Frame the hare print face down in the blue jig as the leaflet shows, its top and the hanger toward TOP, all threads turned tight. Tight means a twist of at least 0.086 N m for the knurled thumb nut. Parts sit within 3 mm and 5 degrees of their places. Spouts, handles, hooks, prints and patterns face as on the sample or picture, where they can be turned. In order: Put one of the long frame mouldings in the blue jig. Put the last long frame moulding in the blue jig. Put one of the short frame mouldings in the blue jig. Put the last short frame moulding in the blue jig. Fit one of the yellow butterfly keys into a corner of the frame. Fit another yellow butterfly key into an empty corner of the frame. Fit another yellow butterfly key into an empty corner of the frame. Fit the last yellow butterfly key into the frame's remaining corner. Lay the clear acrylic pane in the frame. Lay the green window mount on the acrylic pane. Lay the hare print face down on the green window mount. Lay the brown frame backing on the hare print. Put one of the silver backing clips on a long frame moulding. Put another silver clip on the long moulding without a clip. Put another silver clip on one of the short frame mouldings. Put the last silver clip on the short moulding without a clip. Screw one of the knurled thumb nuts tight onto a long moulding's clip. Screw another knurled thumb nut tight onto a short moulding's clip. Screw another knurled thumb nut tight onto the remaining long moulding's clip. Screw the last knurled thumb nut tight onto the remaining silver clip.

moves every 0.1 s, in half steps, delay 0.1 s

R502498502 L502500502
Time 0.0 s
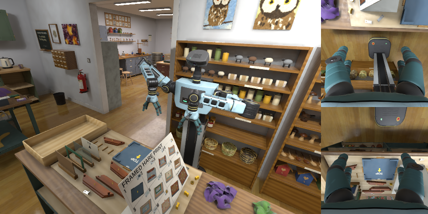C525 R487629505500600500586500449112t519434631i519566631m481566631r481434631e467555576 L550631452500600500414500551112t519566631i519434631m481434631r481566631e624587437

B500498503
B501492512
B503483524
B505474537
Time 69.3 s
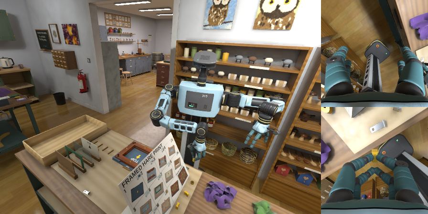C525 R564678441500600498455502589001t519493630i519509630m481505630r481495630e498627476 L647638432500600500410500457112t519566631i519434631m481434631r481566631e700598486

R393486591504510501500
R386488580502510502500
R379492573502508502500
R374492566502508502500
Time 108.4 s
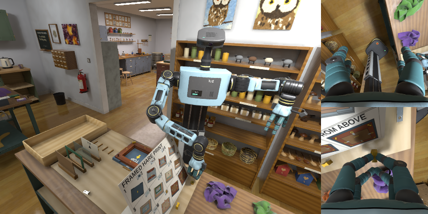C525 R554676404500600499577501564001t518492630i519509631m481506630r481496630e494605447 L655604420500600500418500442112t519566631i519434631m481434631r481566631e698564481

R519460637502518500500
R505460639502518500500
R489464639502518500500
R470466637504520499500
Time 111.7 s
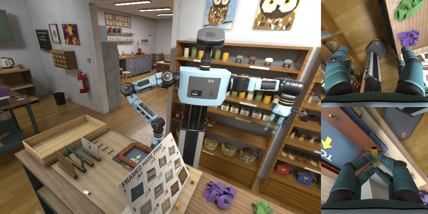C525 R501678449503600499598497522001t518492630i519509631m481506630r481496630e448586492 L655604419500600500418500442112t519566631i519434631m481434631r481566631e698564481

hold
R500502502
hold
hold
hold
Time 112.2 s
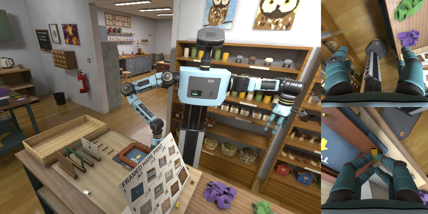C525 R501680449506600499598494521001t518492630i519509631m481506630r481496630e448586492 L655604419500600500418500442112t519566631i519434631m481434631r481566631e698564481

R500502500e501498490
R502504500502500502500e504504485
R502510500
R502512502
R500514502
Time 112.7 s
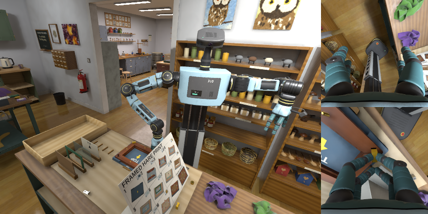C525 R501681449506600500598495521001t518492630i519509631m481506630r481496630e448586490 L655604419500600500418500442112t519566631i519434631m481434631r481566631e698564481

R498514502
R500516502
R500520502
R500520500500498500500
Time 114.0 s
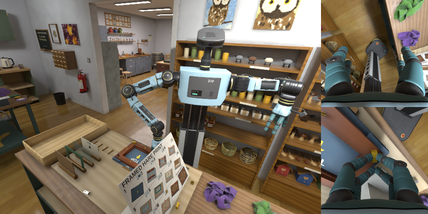C525 R501684449505600501598495522002t518491630i519509631m481507631r481496630e449588489 L655604420500600500418500442112t519566631i519434631m481434631r481566631e698564481

R498492500498500500500t500495500i500505500m500506500r500492500
R500486502499500504500t500494500i500505499r500492500
R503476504497498506500t500498500i500503499
R502472502497498508500t500500501i500501500m500503500
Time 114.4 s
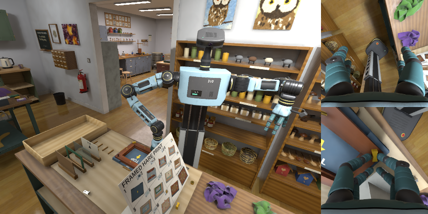C525 R501683449505600501598495522013t518485630i519514631m481512631r481489631e448587490 L655604419500600500418500442112t519566631i519434631m481434631r481566631e698564481

R500478502r500498500
R500488500499500504500m500501500
hold
hold
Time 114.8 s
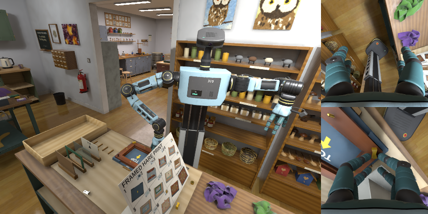C525 R501679449501600500597499522014t518485631i519515631m481515631r481485631e448587490 L655604420500600500418500442112t519566631i519434631m481434631r481566631e698564481

hold
hold
Rt500505500i500494500m500495500r500504500
hold
Rt500506500i500494500m500495500r500504500
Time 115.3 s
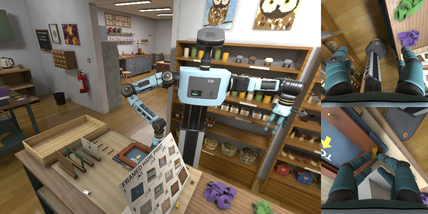C525 R501679449500600499598500522009t518488631i519513631m481513631r481487631e448587490 L655604419500600500418500442112t519566631i519434631m481434631r481566631e698564481

R500500502t500506500i500494500m500495500r500504500
Rt500506500i500494500m500495500r500504500
Rm500495500r500504500
R501504504m500496500r500504500
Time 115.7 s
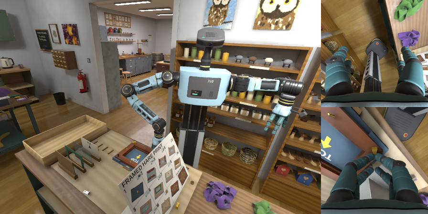C525 R501679449500600499598500522000t518494632i519507632m481507631r481491631e448587490 L655604419500600500418500442112t519566631i519434631m481434631r481566631e698564481

R503512504502498500500i500496499m500499500r500501500
R501518504t500505498i500492497m500495498r500504498
R496520503i500493497r500504498
R494518501i500493497
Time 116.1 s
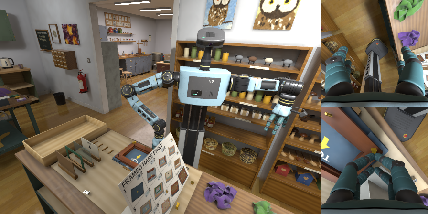C525 R501681449500600500597500523000t518495632i519507632m481506631r481492631e449588489 L655604420500600500418500442112t519566631i519434631m481434631r481566631e698564481

R494522501t500512494i500479489m500483491r500517492
R496526501t500521487i500466477m500470479r500530480
R496530503t500524484i500461470m500465473r500535474
R498530502m500466473
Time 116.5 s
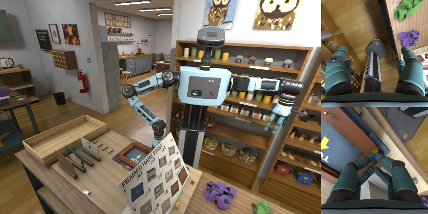C525 R501682449500600501597500523000t519497630i519507632m481504631r481494630e449588489 L655604420500600500418500442112t519566631i519434631m481434631r481566631e698564481

Rt500525485
Rt500525485
Ri500463472
hold
hold
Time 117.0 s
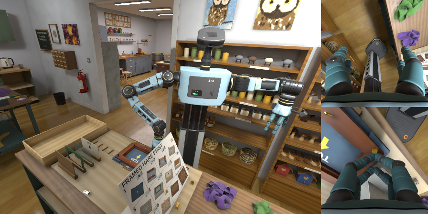C525 R501682449500600502597500523000t518496630i519506631m481504630r481494630e449589488 L656604420500600500418500442112t519566631i519434631m481434631r481566631e698564481

R498516502t500522487i500466475m500470477r500530478
R501502504t500510495i500481489m500484490r500516490
R501484504t500495500i500501498m500504499r500498499
R498462502t500489501i500509500m500511501r500491501
R484430498m500510501
R469402496498500500500
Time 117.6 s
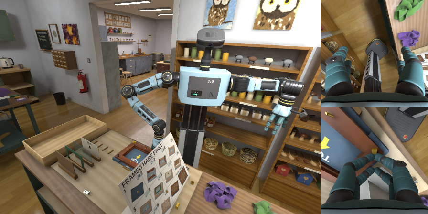C525 R501681449500600501597500523000t518493630i519507630m481506630r481493630e448588489 L655604419500600500418500442112t519566631i519434631m481434631r481566631e698564481

R458384492
R452374488
R453368484i500501500
R455364484
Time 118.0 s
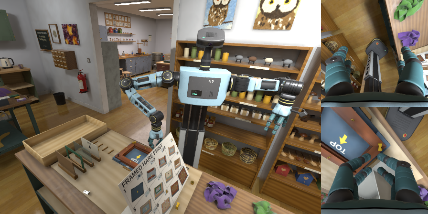C525 R495663447500600500597500523014t518485631i519514631m481515631r481486631e445576495 L655604420500600500418500442112t519566631i519434631m481434631r481566631e698564481

R463362483
R471360482
R487360480
R503362475
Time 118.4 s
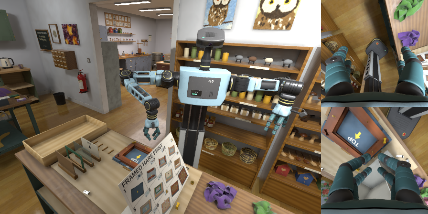C525 R489641444500600500597500523014t518485631i519515631m481515631r481486631e444565503 L655604419500600500418500442112t519566631i519434631m481434631r481566631e698564481

R531380474
R551404471
R557444474
R550476479
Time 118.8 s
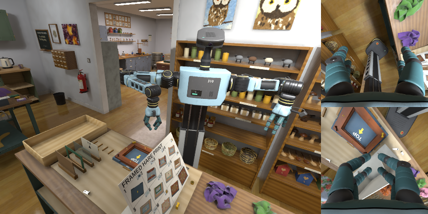C525 R492621440500600500597500523014t518485631i519515631m481515631r481486631e444565499 L655604420500600500418500442112t519566631i519434631m481434631r481566631e698564481

R533496489e504514457
Re503504479
hold
R501500504
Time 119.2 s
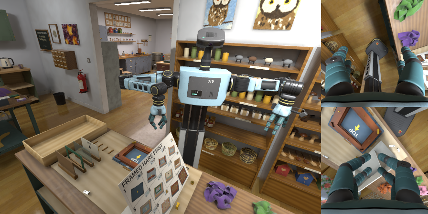C525 R498618437500600500597500523014t518485631i519515631m481515631r481486631e444569491 L655604419500600500418500442112t519566631i519434631m481434631r481566631e698564481

hold
hold
B499500503
B497501511
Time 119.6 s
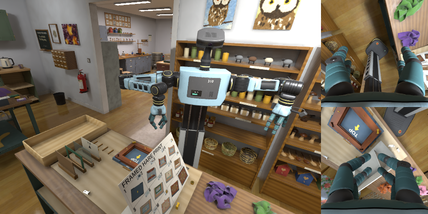C525 R498618437500600500597500523014t518485631i519515631m481515631r481486631e444569491 L655604420500600500418500442112t519566631i519434631m481434631r481566631e698564481

B494503524
B491504537
B488505549
B486506559
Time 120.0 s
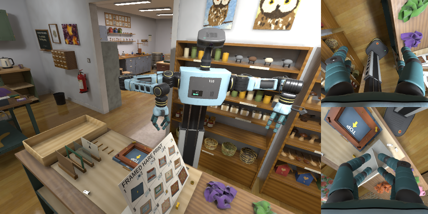C525 R502618435500600500596500527014t518485631i519515631m481515631r481486631e447569485 L659604424500600500421500439112t519566631i519434631m481434631r481566631e701564490

B484507568
B482508575
B480508579
B480508581
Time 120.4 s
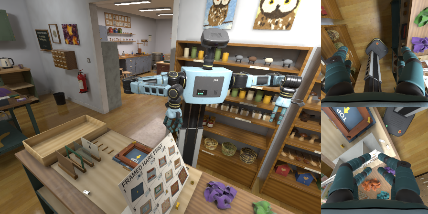C525 R522618429500600500589500546014t518485631i519515631m481515631r481486631e457569468 L679604450500600500435500424112t519566631i519434631m481434631r481566631e706564521

B480508581
B480508579
B481507575
B483506568
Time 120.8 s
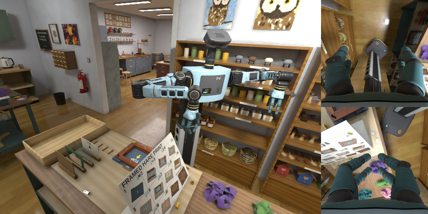C525 R546618428500600500576500565014t518485631i519515631m481515631r481486631e473569451 L693604484500600500454500411112t519566631i519434631m481434631r481566631e704564558

B486506559
B489505548
B491504537
B494503524
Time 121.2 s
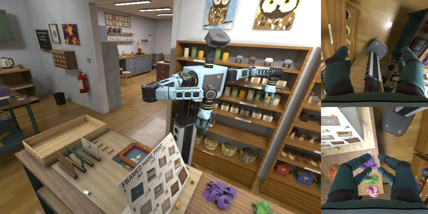C525 R562618430500600500565500576014t518485631i519515631m481515631r481486631e488569440 L699604509500600500468500405112t519566631i519434631m481434631r481566631e696564586

B497501511
hold
hold
hold
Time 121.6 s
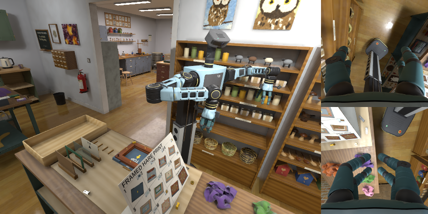C525 R568618431500600500560500580014t518485631i519515631m481515631r481486631e492569438 L700604518500600500474500403112t519566631i519434631m481434631r481566631e693564593

hold
hold
R490498489t500495500i500505500m500505500r500494500
R480502470500498500500t500492500i500509500m500508500r500491500
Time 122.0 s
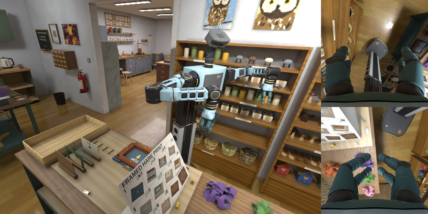C525 R568618431500600500560500580014t518485631i519515631m481515631r481486631e492569438 L699604518500600500474500403112t519566631i519434631m481434631r481566631e693564593

R464516444500496500500i500508500
R452532426m500505500
R442552413500494500500
R439566407498494500500
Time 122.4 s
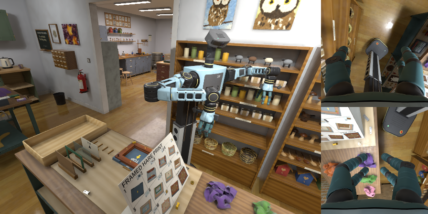C525 R565619426500600501559500581029t518478631i519522631m481522631r481478631e489568441 L699604518500600500474500403112t519566631i519434631m481434631r481566631e694564593

R439580405498492500500
R439588407
R442594411498492500500
R442596413
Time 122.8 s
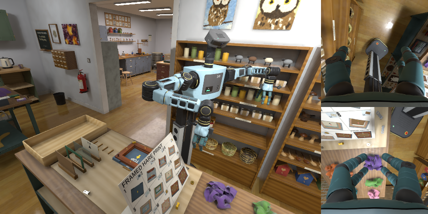C525 R554632408500600501556499583031t518477631i519524631m481523631r481477631e487568443 L699604518500600500474500403112t519566631i519434631m481434631r481566631e693564593

R444598415496492501500
R444600417496492501500
R447600418496492501500
R447602418498494500500
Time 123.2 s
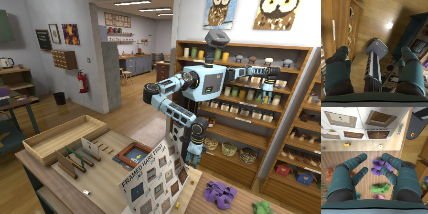C525 R545648394500600501552499585031t518477631i519524631m481523631r481477631e489571441 L699604518500600500474500403112t519566631i519434631m481434631r481566631e693564593

R446600416498494500500
R446598416496494501500
R449592420496492501500
R454580426
